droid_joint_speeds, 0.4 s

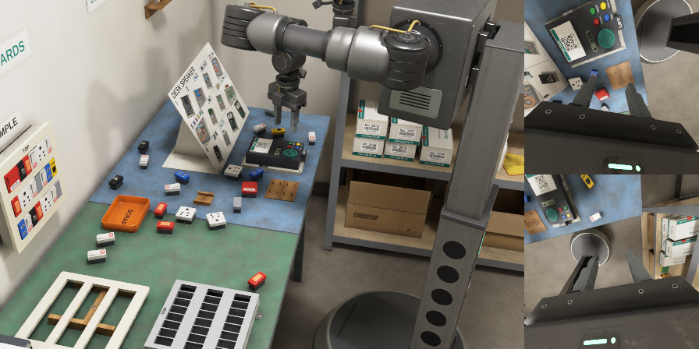R joints 118 39 -115 135 -70 10 -12, 400 -254 326, 0 0 -100, 27 -96 0, 52. L joints 92 6 -109 107 -71 -4 84, 433 51 190, 1 0 -100, -96 28 -1, 53. Torso joints 882. Base. Camera -215 1427 1045, 38 -73 -56, -88 -47 2

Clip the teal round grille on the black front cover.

[0.00, 0.00, 0.00, 0.00, 0.00, 0.00, 0.00, 0.53, 0.00, 0.01, 0.00, 0.02, 0.00, 0.00, 0.01, 0.52, 0.000, 0.000, 0.000, 0.000]
